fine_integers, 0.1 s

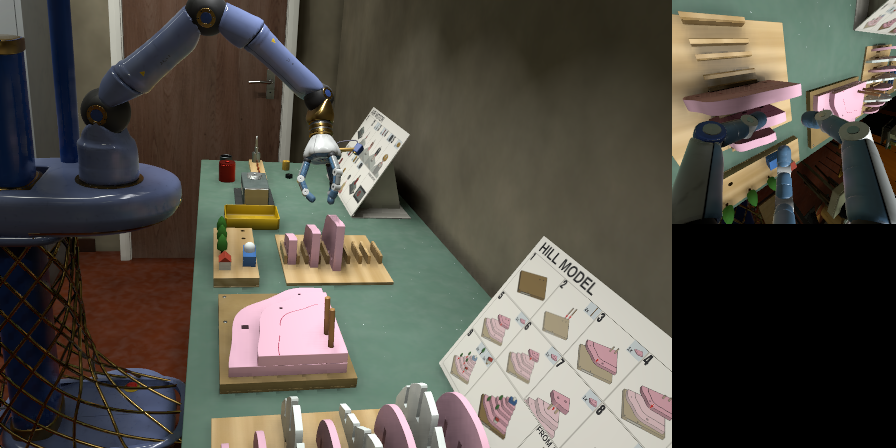R 572 -172 173, 3 -56 -83, -60 -67 44, 46, tips 0 -31 147, 27 15 147, -26 15 147. Base. Camera 294 -1454 617, 22 90 -36, 98 -20 9
57192,-17210,17340,24391,-8047,2857,4601,0,-3119,14681,2717,1534,14664,-2644,1545,14654,0,0,0

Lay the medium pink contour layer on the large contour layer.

59411,-12514,15571,23814,-7045,2628,4629,0,-3080,14689,2661,1558,14670,-2670,1566,14662,3,17,-1
